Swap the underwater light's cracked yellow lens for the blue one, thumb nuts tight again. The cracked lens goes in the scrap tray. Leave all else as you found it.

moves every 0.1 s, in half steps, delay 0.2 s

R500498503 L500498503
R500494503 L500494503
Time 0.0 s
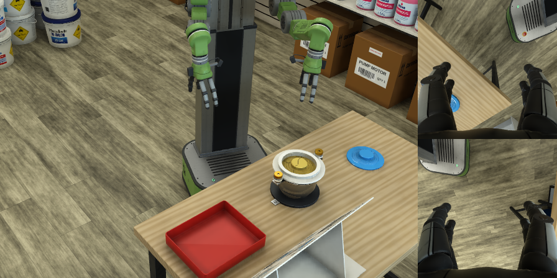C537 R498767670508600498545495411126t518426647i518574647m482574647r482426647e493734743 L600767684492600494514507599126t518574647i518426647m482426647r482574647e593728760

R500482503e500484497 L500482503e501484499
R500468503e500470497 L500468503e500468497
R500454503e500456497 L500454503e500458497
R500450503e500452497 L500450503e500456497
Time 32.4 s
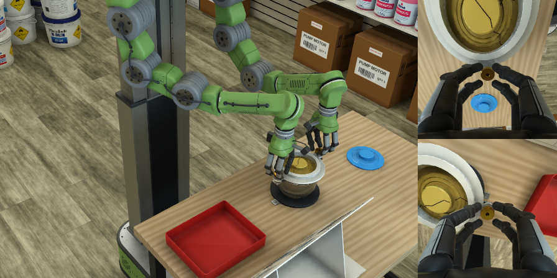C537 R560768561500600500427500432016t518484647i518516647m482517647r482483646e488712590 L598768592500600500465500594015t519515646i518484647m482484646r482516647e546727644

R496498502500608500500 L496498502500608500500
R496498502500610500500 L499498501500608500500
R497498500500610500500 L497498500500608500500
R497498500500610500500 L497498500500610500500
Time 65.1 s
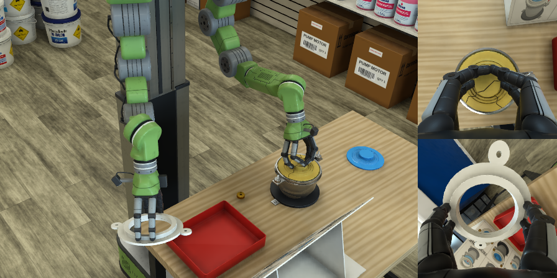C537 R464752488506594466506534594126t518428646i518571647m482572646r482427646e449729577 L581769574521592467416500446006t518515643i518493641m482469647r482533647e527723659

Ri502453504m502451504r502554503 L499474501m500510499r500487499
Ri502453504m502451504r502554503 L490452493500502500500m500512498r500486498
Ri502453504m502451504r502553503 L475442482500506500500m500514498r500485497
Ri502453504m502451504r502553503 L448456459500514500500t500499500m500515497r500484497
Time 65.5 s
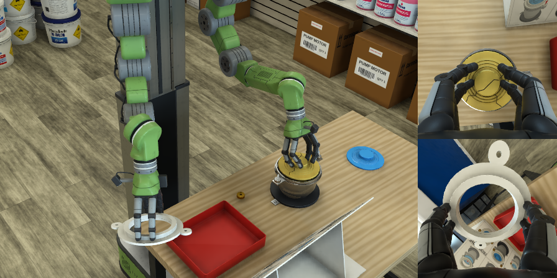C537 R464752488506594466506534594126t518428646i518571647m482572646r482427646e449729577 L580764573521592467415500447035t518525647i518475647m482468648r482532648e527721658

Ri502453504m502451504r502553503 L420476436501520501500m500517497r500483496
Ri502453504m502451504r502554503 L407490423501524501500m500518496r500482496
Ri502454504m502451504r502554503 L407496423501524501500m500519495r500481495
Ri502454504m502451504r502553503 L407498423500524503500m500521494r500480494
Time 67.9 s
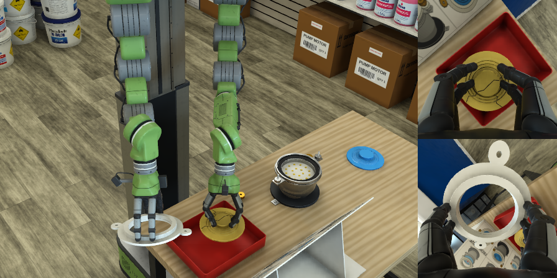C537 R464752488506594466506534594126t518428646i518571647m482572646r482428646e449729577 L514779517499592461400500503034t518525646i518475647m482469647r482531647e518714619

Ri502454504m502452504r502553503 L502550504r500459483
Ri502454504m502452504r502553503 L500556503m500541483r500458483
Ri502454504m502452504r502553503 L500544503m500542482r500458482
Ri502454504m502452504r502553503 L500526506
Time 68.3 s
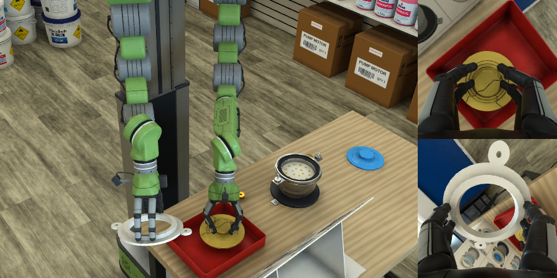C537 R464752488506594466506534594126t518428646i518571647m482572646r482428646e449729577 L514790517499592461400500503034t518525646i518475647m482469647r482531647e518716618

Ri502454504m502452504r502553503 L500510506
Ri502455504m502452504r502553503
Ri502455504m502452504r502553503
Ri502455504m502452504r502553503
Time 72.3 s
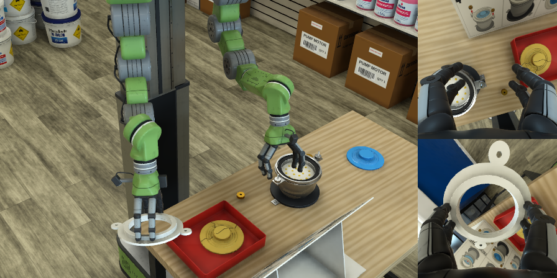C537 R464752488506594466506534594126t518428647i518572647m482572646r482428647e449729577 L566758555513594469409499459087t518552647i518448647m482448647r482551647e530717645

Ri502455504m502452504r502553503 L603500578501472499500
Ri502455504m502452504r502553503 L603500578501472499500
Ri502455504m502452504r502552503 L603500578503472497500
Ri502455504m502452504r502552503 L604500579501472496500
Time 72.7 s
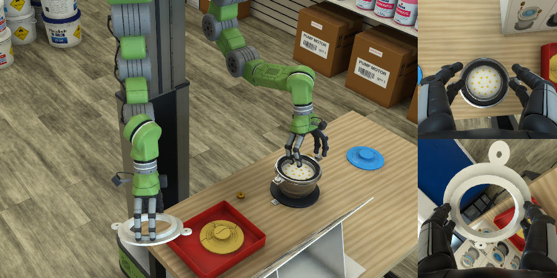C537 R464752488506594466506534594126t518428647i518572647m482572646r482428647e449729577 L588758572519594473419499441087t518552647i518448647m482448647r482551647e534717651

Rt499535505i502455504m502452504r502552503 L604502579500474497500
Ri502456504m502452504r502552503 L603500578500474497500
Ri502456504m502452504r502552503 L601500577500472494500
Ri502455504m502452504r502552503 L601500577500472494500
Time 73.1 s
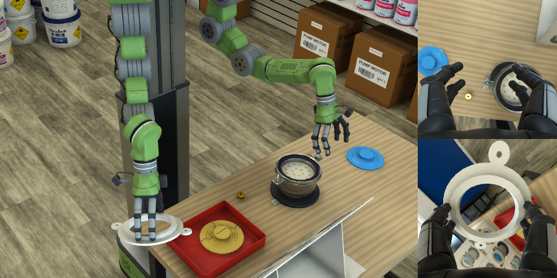C537 R464752488506594466506534594126t518428647i518572647m482572646r482428647e449729577 L611758589525594477432500426087t518552647i518448647m482448647r482551647e539717653

Ri502455504m502452504r502552503 L601500577498474496500
Ri502455504m502452504r502552503 L601500577498474496500
Ri502455504m502452504r502552503 L601502577497474494500
Ri502455504m502452504r502552503 L597518572497474494500
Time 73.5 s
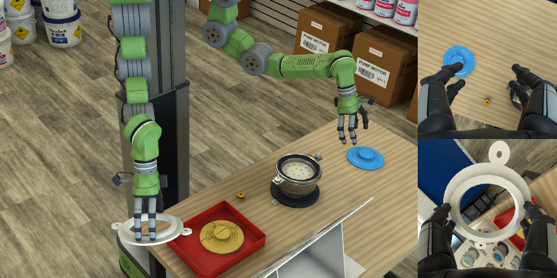C537 R464752488506594466506534594126t518428647i518572647m482572646r482428647e449729577 L636758607532593482451500413087t518552647i518448647m482448647r482551647e549716654

Ri502455504m502452504r502552503 L588542567497476494500
Ri502455504m502452504r502552503 L561574546498484496500
Ri502455504m502452504r502552503 L530598526498492496500
Ri502455504m502452504r502552503 L509590511
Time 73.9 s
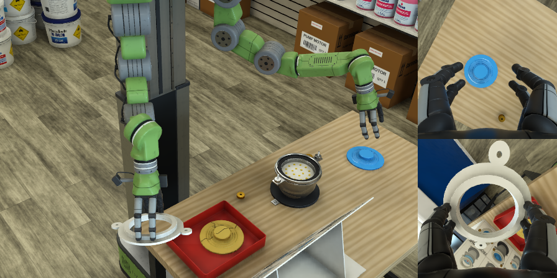C537 R465752488506594466506534594126t518428647i518572647m482572646r482428647e449729577 L652767619536592485463499407087t518552647i518448647m482448647r482551647e558717656

Ri502455504m502452504r502552503 L500562503
Ri502455504m502452504r502552503 L497534500
Ri502456504m502452504r502552503 L497514500
Ri502456504m502452504r502552503
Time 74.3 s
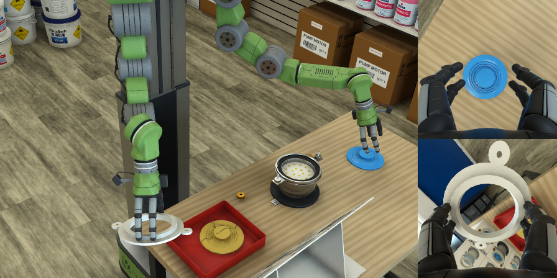C537 R465752488506594466506534594126t518428647i518572647m482572646r482428647e449729577 L654782620537592486464500407087t518552647i518448647m482448647r482551647e558721657

Ri502456504m502452504r502552503
Ri502455504m502452504r502552503
Ri502455504m502452504r502552503
Ri502455504m502452504r502552503
Ri502455504m502452504r502552503
Ri502455504m502452504r502552503 L496498502
Ri502455504m502452504r502552503
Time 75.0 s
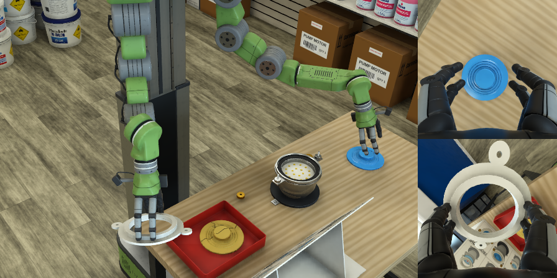C537 R465752488506594466506534594126t518428647i518572647m482572646r482428647e449729577 L654783620537592485464500407087t518552647i518448647m482448647r482551647e558721657

Ri502456504m502452504r502552503 L497498500
Ri502456504m502452504r502552503
Ri502456504m502452504r502552503 L499498501
Ri502455504m502452504r502552503
Ri502455504m502452504r502552503 L500504503t500492500i500504499m500505500r500495500
Ri502455504m502452504r502552503 L503520506500498500500i500509499m500511500r500490500
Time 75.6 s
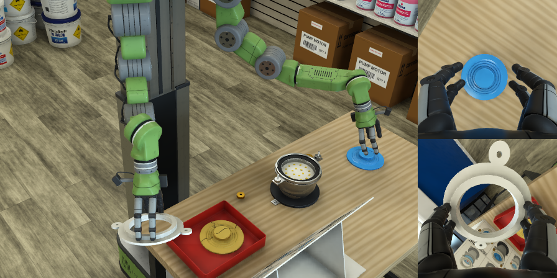C537 R465752488506594466506534594126t518428647i518572646m482572646r482428647e449729577 L653783620537592485464500407087t518552647i518448647m482448647r482551647e558721657

Ri502456504m502452504r502552503 L504534507i500510500m500505500r500495500
Ri502456504m502452504r502552503 L504544507500498500500t500499500i500505500m500505500r500495500
Ri502456504m502452504r502552503 L503546506t500501500i500504500m500503500r500496500
Ri502455504m502452504r502552503 L502534504t501500500i500502500
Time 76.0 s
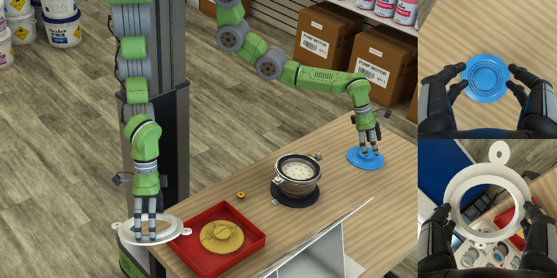C537 R464752488506594466506534594126t518428647i518572646m482572646r482428647e449729577 L654790621537592486465500406071t518544647i518457647m482456647r482545647e559722656

Ri502455504m502452504r502552503 L499518501t500497500r500498500
Ri503455504m502452504r502552503 L497508503i500505500m500505500r500496500
Ri503456504m502452504r502552503 Lt500489499i500517498m500517498r500483498
Ri503456504m502452504r503551503 Lt500498500i500502500m500502500r500498500
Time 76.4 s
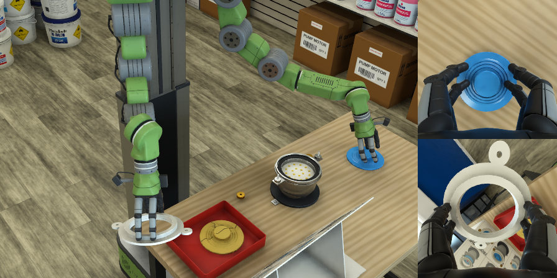C537 R465752488506594466506534594126t518428647i518572646m482572646r482428647e449729577 L655795621537592486466500406068t518543647i518459647m482458647r482541647e560723656

Ri503456504m503452504r503551503 Lt500501500i500495500m500495500r500505500
Ri503456504m503452504r503551503 Lm500491501r500509501
Ri503455504m503452504r503551503 Lm500495500r500505500
Ri503455504m503452504r503551503 Lt500494500i500507500m500507500r500493500
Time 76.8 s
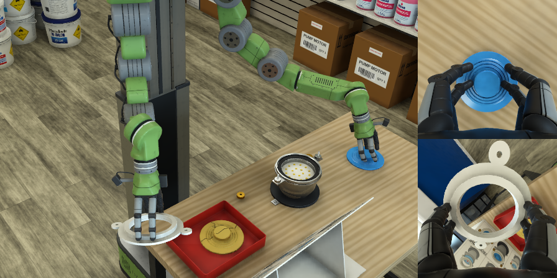C537 R464752488506594466506534594126t518428647i518572646m482572646r482428647e449729577 L655795621537592486466500406061t518540647i518463646m482462646r482538647e560723656

Ri503455504m503452504r503551503 Lt500488500i500512500m500512500r500488500
Ri503455504m503452504r503551503 Lt500488500i500512500m500512500r500488500
Ri503455504m503452504r503551503 Lt500496500i500502500m500504500r500496500
Ri503455504m503452504r503551503 Lt500493498i500511497m500514497r500486497
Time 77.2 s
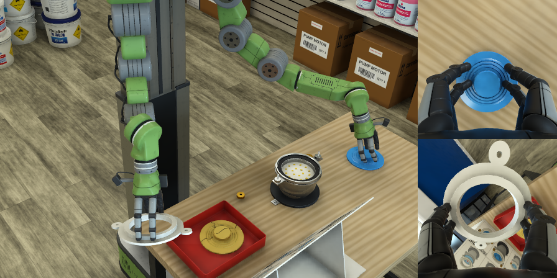C537 R465752488506594466506534594126t518428647i518572646m482572646r482428647e449729577 L655795621538592486466500406048t518532647i518468646m482466647r482534647e560723656

Ri503455504m503452504r503551503 Lt500480493i500530489m500534488r500467488
Ri503455504m503452504r503551503 Lt500467485i500546475m500551474r500450474
Ri503456504m503452504r503551503 Lt500471485i500540475m500554469r500446469
Ri503456504m503452504r503551503 Lt500515507i500478510m500507500r500494500
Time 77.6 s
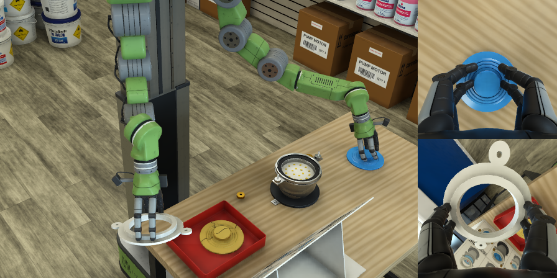C537 R465752488506594466506534594126t518428647i518572646m482572646r482428647e449729577 L655795621538592486466500406011t518516642i518489641m482468646r482531646e560723656

Ri503455504m503452504r503551503 Lt500517507i500475511m500508500r500493500
Ri503455504m503452504r503551503 L499494501i500476510m500509500r500491500
Ri503455504m503452504r503551503 L499482501m500511500r500489500
Ri503455504m503452504r503551503 L500458500t500501501i500497501m500513499r500487499
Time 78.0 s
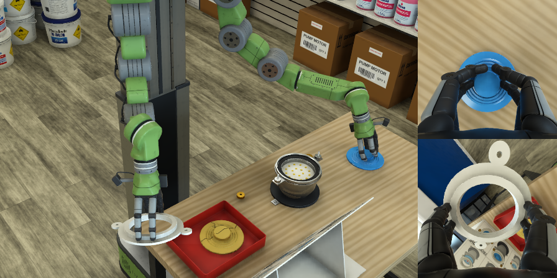C537 R464752488506594466506534594126t518428647i518572646m482573646r482428647e449729577 L655795621537592486466500406025t518522646i518481645m482468647r482532647e560723656

Ri503455504m503452504r503551503 L500430500m500514498r500486498
Ri503455504m503452504r503551503 L499408501m500516497r500485497
Ri503456504m503452504r503551503 L499388501m500517496r500483496
Ri503456504m503452504r503551503 L489382495500502500500m500518496r500482496
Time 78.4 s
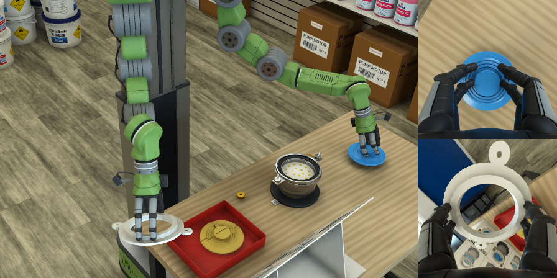C537 R465752488506594466506534594126t518428647i518572646m482573646r482428647e449729577 L655785621538592486466500406034t518525647i518475647m482468648r482532648e558721657

Ri503455504m503452504r503551503 L467392480501508501500m500519495r500481495
Ri503455504m503452504r503551503 L441418463501516501500m500520495r500480495
Ri503455504m503452504r503551503 L416454446502522504500m500522494r500478494
Ri503455504m503452504r503551503 L401482436502524504500m500523493r500477494
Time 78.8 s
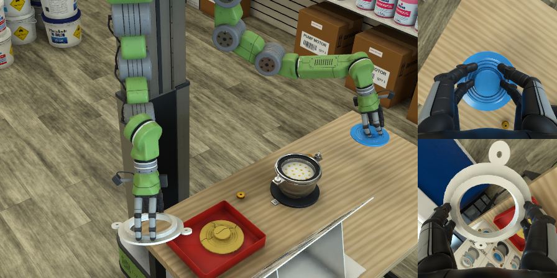C537 R465752488506594466506534594126t518428647i518572646m482573646r482428647e449729577 L650761618537591485462500408034t518525647i518475647m482468648r482532648e554717656

Ri503456504m503452504r503551503 L396494435500526503500m500524493r500476493
Ri503456504m503452504r503551503 L395498436500528503500m500525492r500475492
Ri503455504m503452504r503551503 L395498436500528503500m500526492r500474492
Ri503455504m503452504r503551503 L395498436499528501500m500527491r500473491
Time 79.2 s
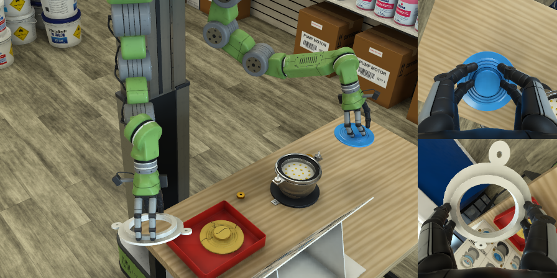C537 R464752488506594466506534594126t518428647i518572646m482573646r482428647e449729577 L628758604532592479445500416034t518525647i518475647m482469648r482532648e542719656

Ri503455504m503452504r503551503 L396498435499528501500m500528490r500472490
Ri503456504m503452504r503551503 L395500433499528501500m500529490r500471490
Ri503456504m503452504r503551503 L395498433497528500500m500530489r500470489
Ri503455504m503452504r503551503 L396500438497526500500m500531489r500469489
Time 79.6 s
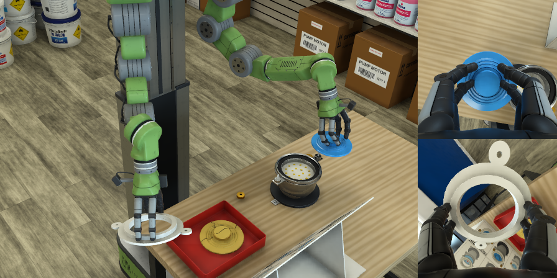C537 R464752488506594466506534594126t518428647i518572646m482573646r482428647e449729577 L606758590527592473429500429034t518525647i518475647m482469648r482531648e533721657

Ri503455504m503452504r503551503 L402506440497526500500m500532488r500468488
Ri503455504m503452504r503550503 L421516453497520500500m500533488r500467488
Ri503456504m503452504r503550503 L457530476497512500500m500534487r500466487
Ri503456504m503452504r503550503 L487534493m500535486r500465487
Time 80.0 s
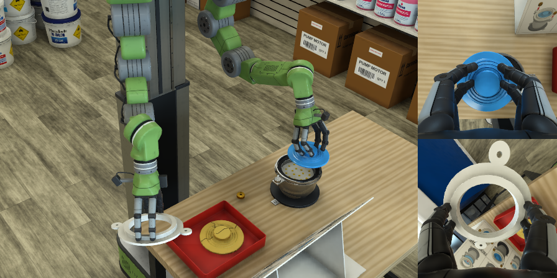C537 R464752488506594466506534594126t518428647i518572646m482573646r482428647e449729577 L584759575523592467417500444034t518525647i518475647m482469648r482531647e528723658

Ri503455504m503451504r503550503 L499520501r500464486
Ri503455504m503451504r503550503 Lm500536485r500463486
Ri503455504m503451504r503550503 L500498503500500500500m500537485r500462485
Ri503455504m503451504r503550503 Lm500538484r500461484
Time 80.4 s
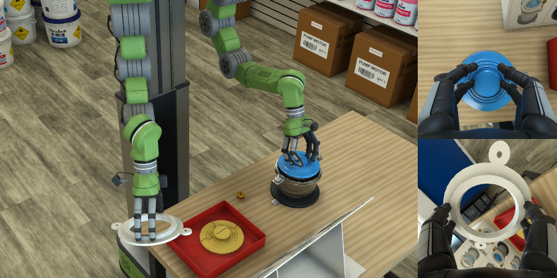C537 R464752488506594466506534594126t518428647i518572646m482573646r482428647e449729577 L581765573521592466415500447034t518525647i518475647m482469647r482531647e527724659

Ri503455504m503451504r503550503 Lr500460484
Ri503455504m503451504r503550503 Lm500539484r500460483
Ri503455504m503451504r503550503 L500500503m500540484r500459483
Ri503456504m503451504r503550503 L502506504m500541483r500458483
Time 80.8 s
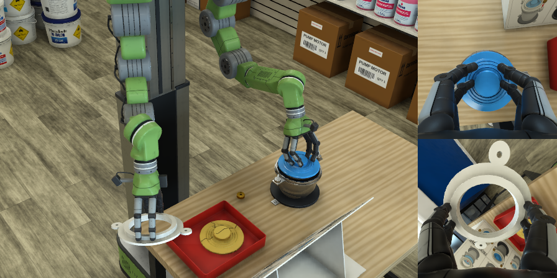C537 R464752488506594466506534594126t518428647i518572646m482573646r482428647e449729577 L580765573521592466415500447034t518525647i518475647m482469647r482531647e527724659

Ri503456504m503451504r503550503 L500512506r500458482
Ri503455504m503451504r503550503 L500512506m500542482
Ri503455504m503451504r503550503 L499510504
Ri503455504m503451504r503550503 L500508503
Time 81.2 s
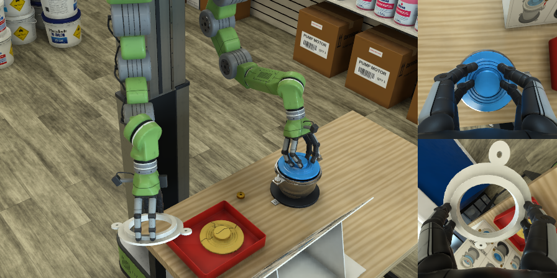C537 R464752488506594466506534594126t518428647i518572646m482573646r482428647e449729577 L581767574521592466415500447034t518525647i518475647m482469647r482531647e527725659

Ri503456504m503451504r503550503 L500508503
Ri503456504m503451504r503550503
Ri503455504m503451504r503550503
Ri503455504m503451504r503550503
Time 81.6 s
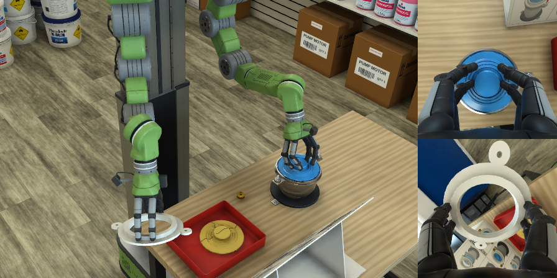C537 R464752488506594466506534594126t518428647i518572646m482573646r482428647e449729577 L581769574521592466415500447034t518525647i518475647m482469647r482531647e527725659

Ri503456504m503451504r503550503
Ri503456504m503451504r503550503
Ri503456504m503451504r503550503
Ri503455504m503451504r503550503
Ri503455504m503451504r503550503 L500502503
Ri503456504m503451504r503550503
Ri503456504m503451504r503550503
Ri503456504m503451504r503550503
Ri503456504m503451504r503550503 Lt500503500i500497500m500539484r500461484
Ri503456504m503451504r503550503 Lt500509500i500491500m500534486r500466486
Ri503456504m503451504r503550503 Lt500514500i500486500m500528489r500472489
Ri503456504m503451504r503550503 Lt500517500i500483500m500521492r500478492
Ri503456504m503451504r503550503 Lt500517500i500482500m500514495r500486495
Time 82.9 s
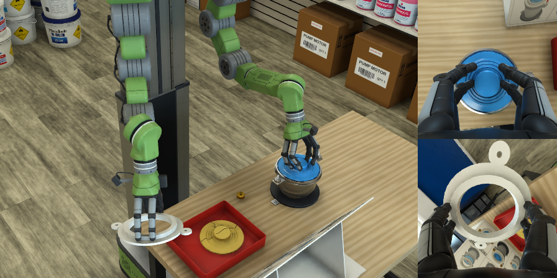C537 R464752488506594466506534594126t518428647i518572646m482573646r482428647e449729577 L581769574521592466415500447050t518533647i518468647m482469647r482532647e527725659

Ri503456504m503451504r503550503 Lt500513500i500485500m500509497r500491497
Ri503456504m503451504r503550503 Lm500505498r500494498
Ri503456504m503451504r503550503 Lm500502499r500498499
Ri503456504m503451504r503550503 Lm500498500r500501500
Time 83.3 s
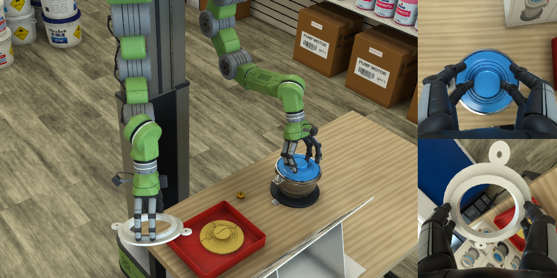C537 R464752488506594466506534594126t518428647i518572646m482573646r482428647e449729577 L581769574521592466415500447084t518550647i518450647m482468646r482532646e527725659

Ri503456504m503451504r503550503 Lm500495501r500505501
Ri503456504m503451504r503550503 Lm500491501r500508501
Ri503456504m503451504r503549503 Lm500487501r500512501
Ri503456504m503451504r503549503 L500498503m500486501r500513501
